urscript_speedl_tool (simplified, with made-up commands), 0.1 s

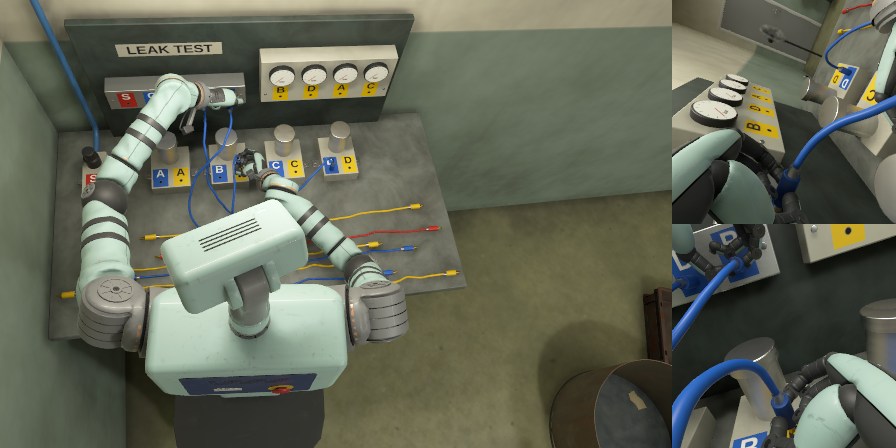R -104 1256 742, -85 50 18, 26 9 96, 0, tips 14 28 89, 17 49 91, 4 30 63. L -120 1135 844, 11 89 44, -95 22 -21, 0, tips 15 -27 90, 15 -49 92, 5 -28 67. Base. Camera 1340, 13 90 41, 99 -14 0

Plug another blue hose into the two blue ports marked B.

right: speedl(in_tool([0.005, -0.033, 0.047, 0.01, 0.01, 0.10]), a=5)
right: rq_move(255)
right: set_thumb([0.000, 0.000, 0.000])
right: set_index([0.000, 0.000, 0.000])
right: set_middle([0.000, 0.000, 0.000])
left: speedl(in_tool([0.000, 0.000, 0.000, 0.00, 0.00, 0.00]), a=5)
left: rq_move(255)
left: set_thumb([0.000, 0.000, 0.000])
left: set_index([0.000, 0.000, 0.000])
left: set_middle([0.000, 0.000, 0.000])
set_base([0.000, 0.000, 0.00])
